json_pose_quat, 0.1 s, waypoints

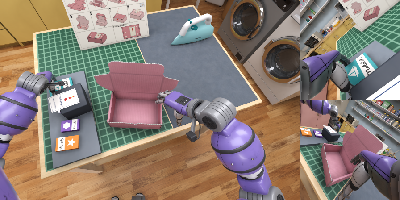R 430 -254 161, 7 5 -100, 82 57 9, 96, tips 15 -12 123, 21 106 124, 4 106 125, -13 107 121. L 653 246 35, -3 9 -100, -96 -27 0, 78, tips 15 -2 124, 24 -94 126, 6 -96 125, -10 -40 66. Base. Camera 222 -121 719, 43 -11 -90, -13 -99 6
{"right": {"position": [0.430, -0.254, 0.161], "rotation": [0.018, 0.461, 0.886, 0.040], "gripper": 0.096, "thumb": [0.015, -0.012, 0.123], "index": [0.021, 0.106, 0.124], "middle": [0.004, 0.106, 0.125], "ring": [-0.013, 0.107, 0.121]}, "left": {"position": [0.653, 0.246, 0.035], "rotation": [0.026, -0.795, 0.605, 0.038], "gripper": 0.078, "thumb": [0.015, -0.002, 0.124], "index": [0.024, -0.094, 0.126], "middle": [0.006, -0.096, 0.125], "ring": [-0.010, -0.040, 0.066]}, "base": [0.000, 0.000, 0.000]}

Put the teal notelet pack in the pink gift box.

{"right": {"rotation": [0.016, 0.459, 0.887, 0.039], "index": [0.021, 0.105, 0.124], "ring": [-0.013, 0.106, 0.122]}, "left": {"position": [0.654, 0.246, 0.034], "rotation": [0.027, -0.795, 0.605, 0.037], "gripper": 0.073, "thumb": [0.015, 0.000, 0.124], "index": [0.024, -0.102, 0.125], "middle": [0.006, -0.084, 0.125], "ring": [-0.010, -0.041, 0.066]}, "base": [0.000, 0.000, -0.001]}
